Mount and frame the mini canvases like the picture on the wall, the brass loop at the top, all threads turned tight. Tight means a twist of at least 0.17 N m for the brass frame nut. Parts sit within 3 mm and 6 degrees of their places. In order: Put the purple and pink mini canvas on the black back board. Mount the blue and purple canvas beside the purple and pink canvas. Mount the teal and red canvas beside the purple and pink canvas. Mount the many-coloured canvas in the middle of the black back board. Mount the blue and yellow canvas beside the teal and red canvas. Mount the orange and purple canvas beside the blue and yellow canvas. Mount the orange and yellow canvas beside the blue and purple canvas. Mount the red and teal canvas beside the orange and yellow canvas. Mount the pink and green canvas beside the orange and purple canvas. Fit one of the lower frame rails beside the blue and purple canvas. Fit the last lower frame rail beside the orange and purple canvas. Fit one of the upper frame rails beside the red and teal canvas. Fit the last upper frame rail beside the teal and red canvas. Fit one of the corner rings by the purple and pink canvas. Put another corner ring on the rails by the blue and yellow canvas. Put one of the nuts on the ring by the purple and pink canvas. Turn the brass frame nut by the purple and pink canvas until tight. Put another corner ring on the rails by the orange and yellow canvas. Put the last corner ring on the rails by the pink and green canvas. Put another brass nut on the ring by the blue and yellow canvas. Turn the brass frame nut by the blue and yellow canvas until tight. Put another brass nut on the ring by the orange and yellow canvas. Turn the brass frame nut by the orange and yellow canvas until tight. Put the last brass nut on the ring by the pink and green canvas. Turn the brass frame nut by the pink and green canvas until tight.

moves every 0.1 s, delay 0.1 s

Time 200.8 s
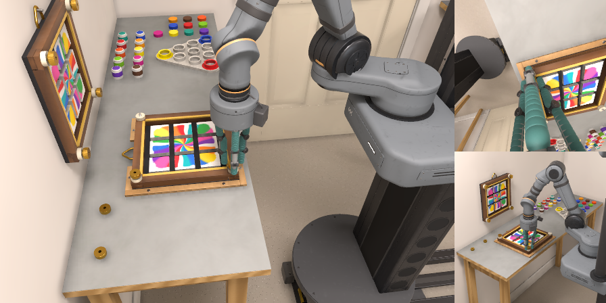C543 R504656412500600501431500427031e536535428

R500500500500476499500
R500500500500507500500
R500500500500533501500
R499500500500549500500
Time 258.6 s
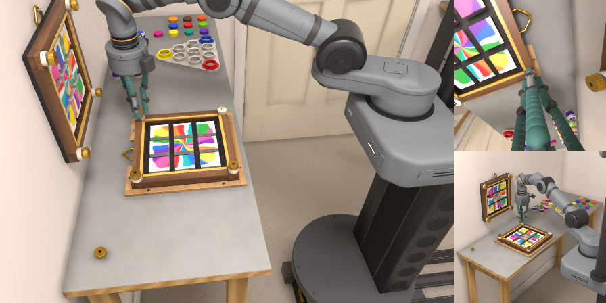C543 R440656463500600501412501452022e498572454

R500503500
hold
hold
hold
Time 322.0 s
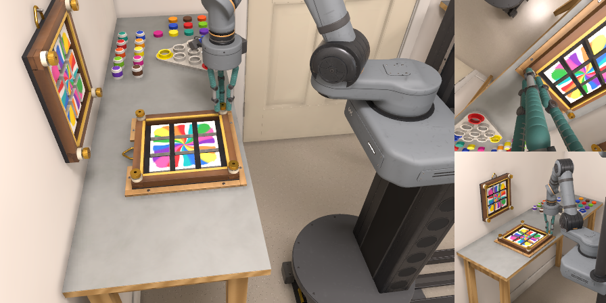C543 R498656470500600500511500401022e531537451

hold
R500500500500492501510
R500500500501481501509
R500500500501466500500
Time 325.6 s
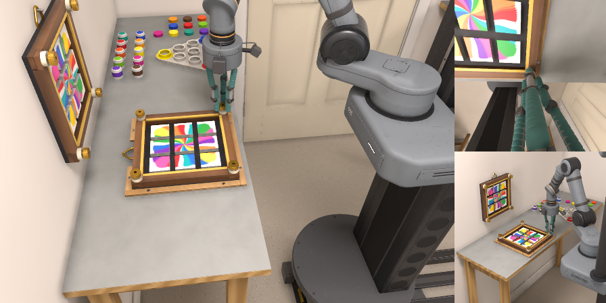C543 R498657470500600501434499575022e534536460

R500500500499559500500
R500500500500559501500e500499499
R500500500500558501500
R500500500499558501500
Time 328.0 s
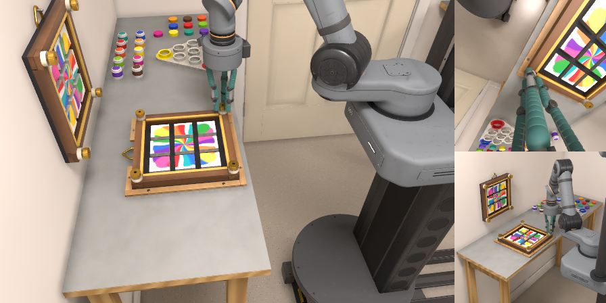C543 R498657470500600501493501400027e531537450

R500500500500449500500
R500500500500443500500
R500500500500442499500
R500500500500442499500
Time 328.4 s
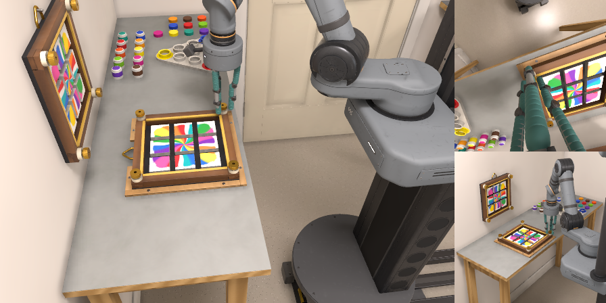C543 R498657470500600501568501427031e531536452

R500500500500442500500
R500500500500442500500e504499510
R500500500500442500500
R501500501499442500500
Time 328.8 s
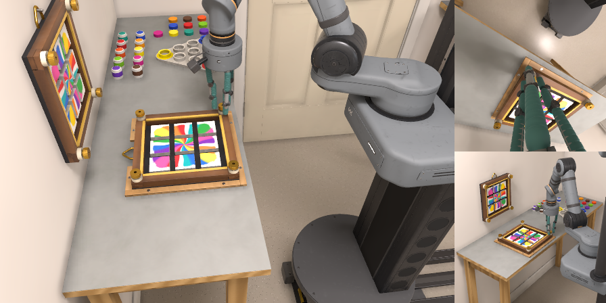C543 R498657470500600502600500506031e532536455

R500500500499442500500
R500500500500442500500
R500500500500442499500
R500500500500442499500
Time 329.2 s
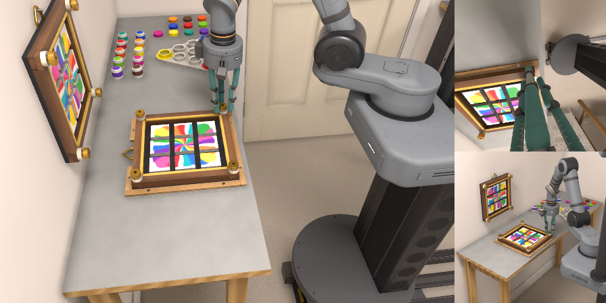C543 R498657470500600501549499587031e533536458

R500500500500442500500
R500500500500442500500
R500500500500442500500
R500500500500442500500
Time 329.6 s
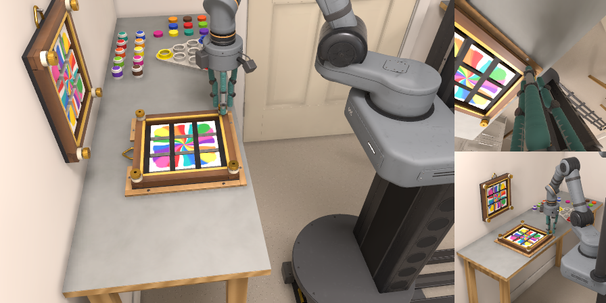C543 R498657470499600501475499597031e534536460

R500500500500442499500
R500500500500442499500
R500500500500442500500
R500500500500442500500
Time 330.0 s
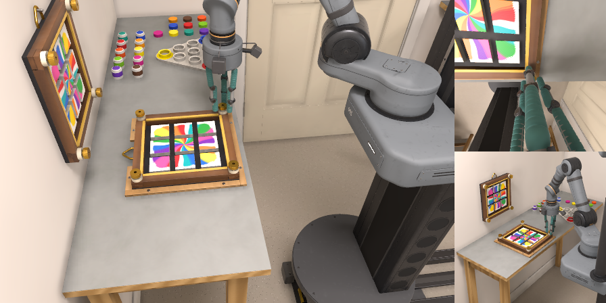C543 R498657470500600501409499542031e535537462

R500500500500442500500
R500500500500442500500
R500500500500448500482
R500500500500474500500
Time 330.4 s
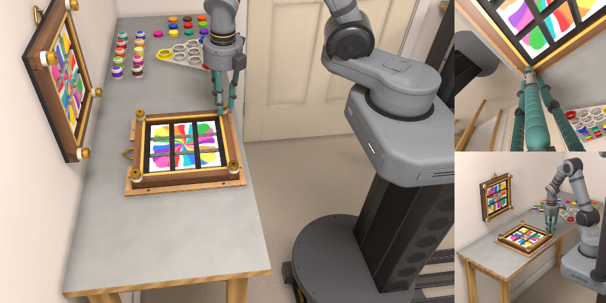C543 R498657470499600501408500460030e536538464

R500500500500505500500
R500500500500533500500
R501500500500551500500
R501500500500557500500
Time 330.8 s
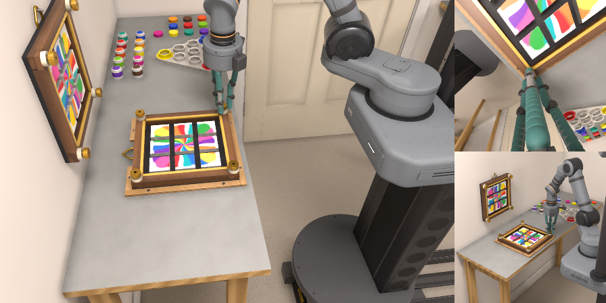C543 R498657470499600501400499497022e536537463

R501500500499558500500
R501500500499559500500
R501500500499559500500
R501500500499558500500
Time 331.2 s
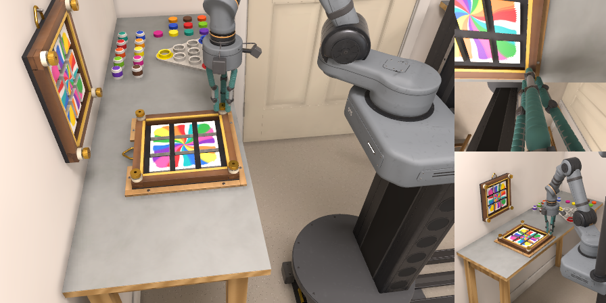C543 R498657470499600501443499582021e535537461

R501500500499558500500
R501500500500558500500
R501500500500559500500
R501500500499559500500
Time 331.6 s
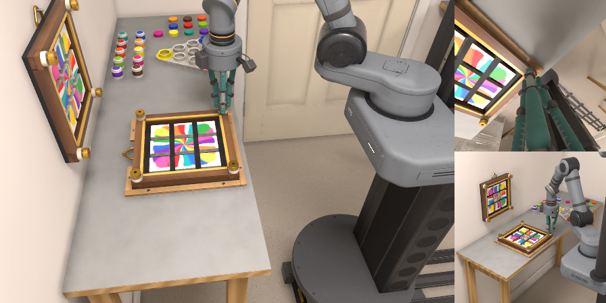C543 R498657470500600501517499599021e533536459

R501500500500558501500
R501500500500558501500
R501500500500558500500
R501500500499558500500
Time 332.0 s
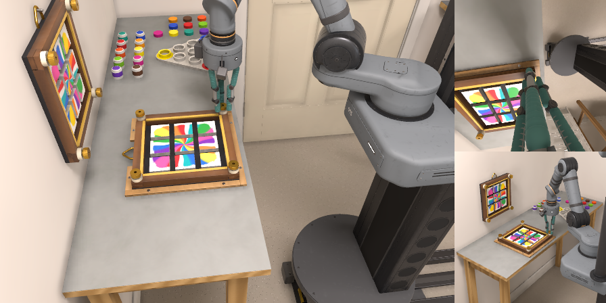C543 R498657470500600501587500550022e532536456

R500500500499558500500
R500500499500559500500
R500500499500558500500
R500500499500558500500
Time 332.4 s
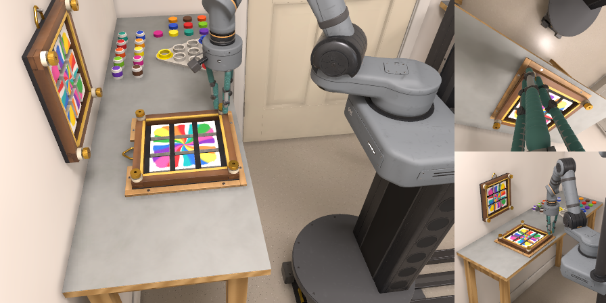C543 R498657470500600501593500464022e531536454

R500500500500558500500e500500497
R500500500500558501500
R500500500500558501500
R499500500500558500500
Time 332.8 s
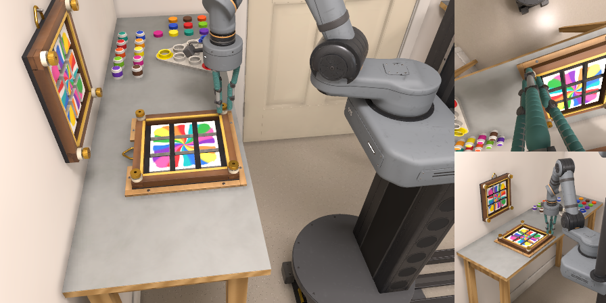C543 R498657470500600501532501405022e531537452

R499500500500554500500
R499500500500534500500
R499500500500512500500
hold
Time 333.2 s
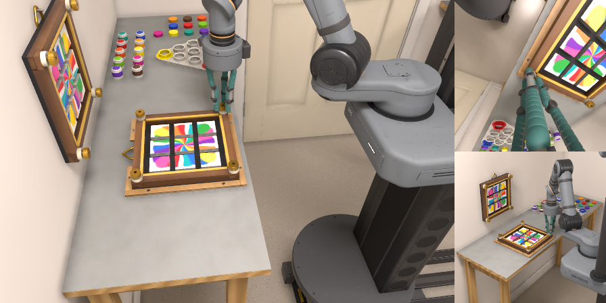C543 R498657470500600501480501402022e531537450

hold
R500500500500492500510
R500500500500481500509
R500500500500465500500
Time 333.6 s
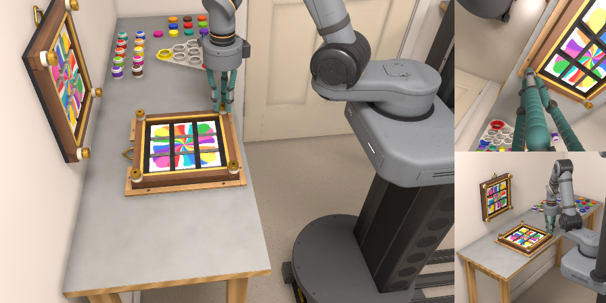C543 R498657470500600501493501400027e531537450

R500500500500450500500
R500500500500443500500
R501500500500442500500
R501500500500442500500
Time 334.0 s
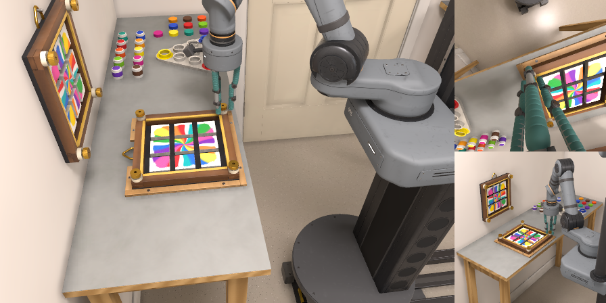C543 R498657470500600501568501426031e531537452

R500500500500442500500
R500500500500442500500
R500500500500442499500
R500500500500442499500
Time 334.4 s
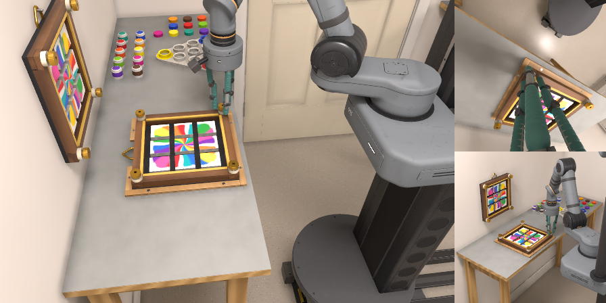C543 R498657470500600501600500506031e532536455

R500500500500442500500
R501500500500442500500
R500500500500442500500
R500500500500442500500
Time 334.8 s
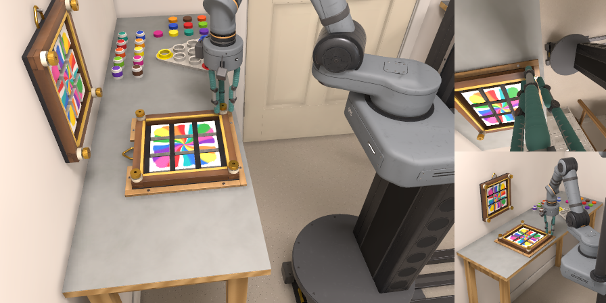C543 R498657469499600501559499581031e533536457

R500500500500443499500
R500500500500443499500
R500500500500442500500
R500500500500442500500
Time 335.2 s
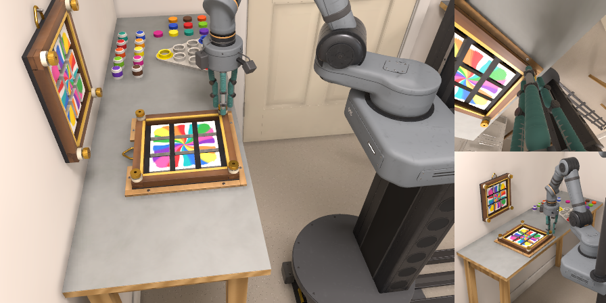C543 R498657469499600501475499597031e534536459

R500500500500442499500
R500500500500442499500
R500500500500442500500
R500500501500442500500
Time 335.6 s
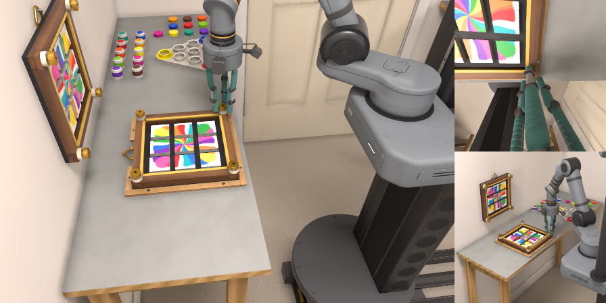C543 R498657469499600501410499543031e535537461

R500500501500442499500
R500500500500442499500
R500500499500447500482
R500500500500474500500
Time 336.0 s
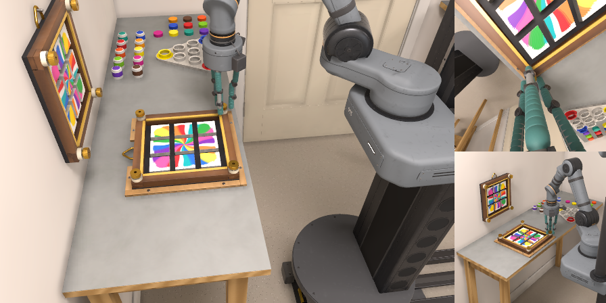C543 R498657469500600501408500460029e536538463

R500500500500506500500
R501500499500533500500
R501500500500551500500
R501500500499558500500
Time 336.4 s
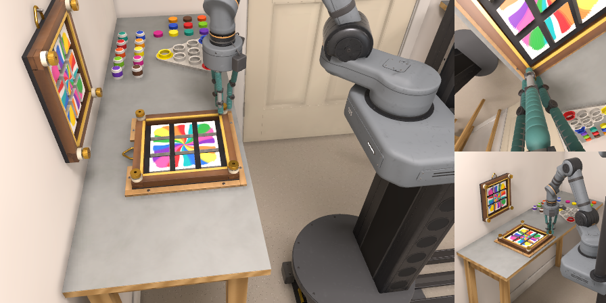C543 R498657470500600501400500497022e535537462

R502500500499559500500
R502500500499559500500
R502500500500559500500e499499499
R502500500500558500500
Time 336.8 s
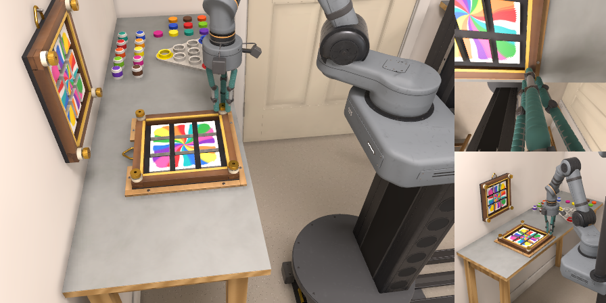C543 R498657470500600501435499576022e534537461

R502500500499558500500
R501500499499559500500
R501500499499559500500
R501500499499559501500
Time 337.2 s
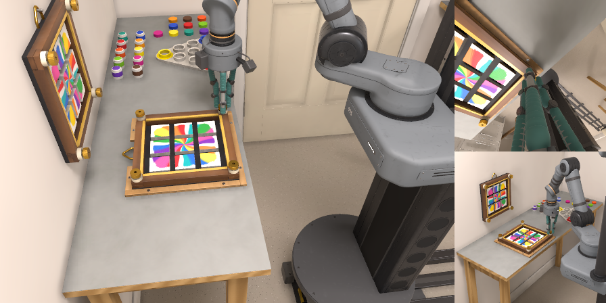C543 R498657470500600501517499599022e533536460

R501500499500558501500
R501500499500558500500
R501500499500559500500
R501500499499559500500
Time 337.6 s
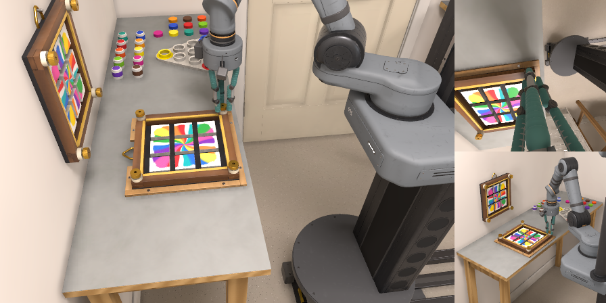C543 R498657470500600501587500550022e532536457

R501500499499559500500
R500500499500558500500
R500500499500558500500
R500500499500558501500
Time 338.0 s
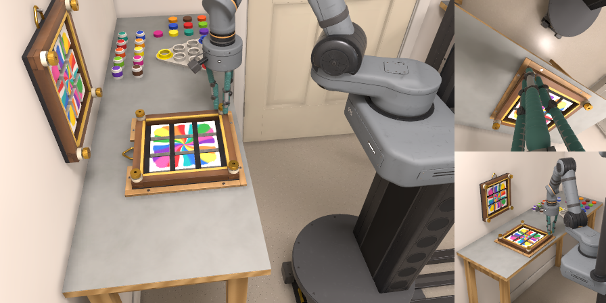C543 R498657470500600501593500464022e531536454

R500500500500558501500
R500500500500559500500
R500500500499559500500
R500500500499558501500
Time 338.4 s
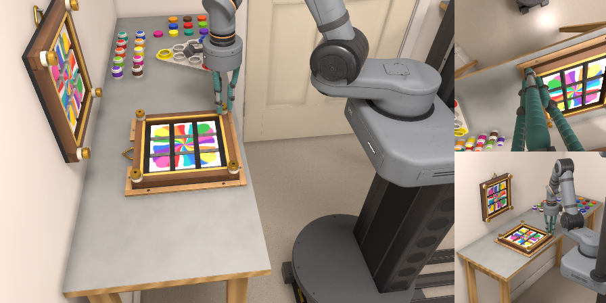C543 R498657470500600501521501402022e531537452

R500500500500554500500
R500500500500534500500
hold
hold
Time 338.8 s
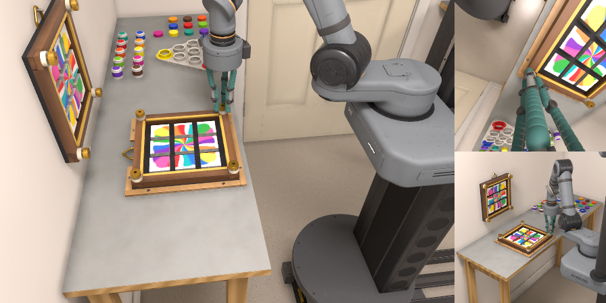C543 R498657469500600501480501402022e531537450

R500500500500500500500
hold
R500500500500499500510
R500500500500492500509
R500500500500482500500
R500500500500466500500
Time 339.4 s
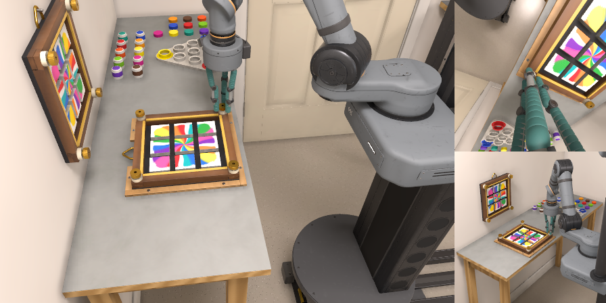C543 R498657469500600501493501400031e531537450

R500500500500450500500
R500500501500443500500e502498509
R500500500500442500500
R501500500500443500500
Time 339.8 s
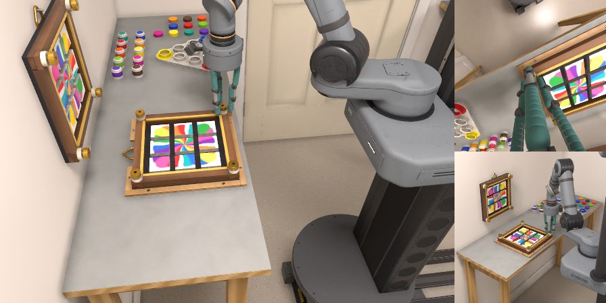C543 R498657470500600501559501419031e531537453

R500500500500443500500
R500500500500442500500
R500500500500442500500
R500500500500442500500
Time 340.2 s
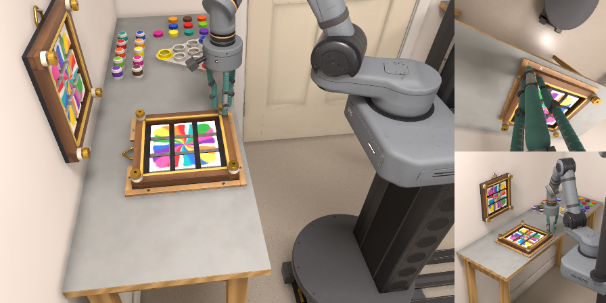C543 R498657470500600501600500494031e532536455

R500500500500442500500
R500500500500442500500
R500500500500443500500
R500500500500442499500
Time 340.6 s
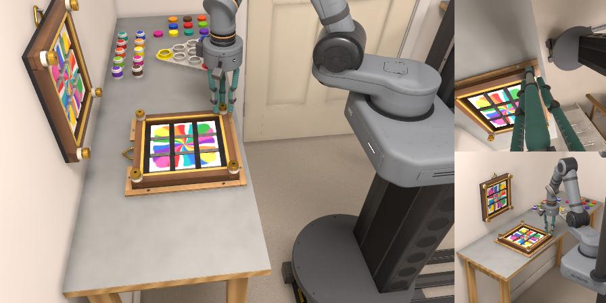C543 R498657469499600501560500580031e533536458

R500500500500442499500
R500500500500442500500
R500500500500442500500
R501500500500442500500
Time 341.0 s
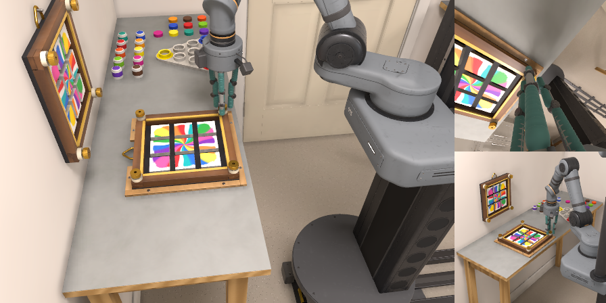C543 R498657469500600501487499599031e534536460

R500500500500443499500
R500500500500443499500
R500500500500442500500
R500500500500442500500
